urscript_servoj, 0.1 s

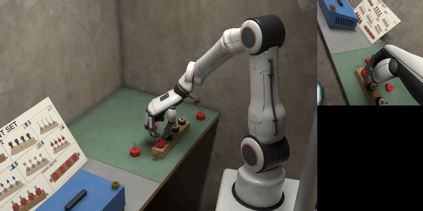R joints 47 6 127 40 52 -120, 455 -222 93, 1 2 -100, 94 35 2, 5, tips 21 53 176, 33 78 178, 9 79 177, -14 58 86, -30 56 78. Torso joints 568. Base. Camera 115 1012 959, 24 -84 -49, -96 -27 -1
servoj([0.8180, 0.1078, 2.2225, 0.6992, 0.9154, -2.0999])
rq_move(246)
set_thumb([0.021, 0.053, 0.176])
set_index([0.033, 0.078, 0.178])
set_middle([0.009, 0.079, 0.177])
set_ring([-0.014, 0.058, 0.086])
set_little([-0.030, 0.056, 0.078])
set_torso([0.568])
set_base([0.000, 0.000, 0.0000])

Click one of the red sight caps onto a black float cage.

servoj([0.8196, 0.1085, 2.2243, 0.7023, 0.9163, -2.1049])
rq_move(220)
set_thumb([0.021, 0.046, 0.176])
set_index([0.033, 0.087, 0.178])
set_middle([0.009, 0.086, 0.178])
set_ring([-0.014, 0.055, 0.091])
set_little([-0.031, 0.056, 0.081])
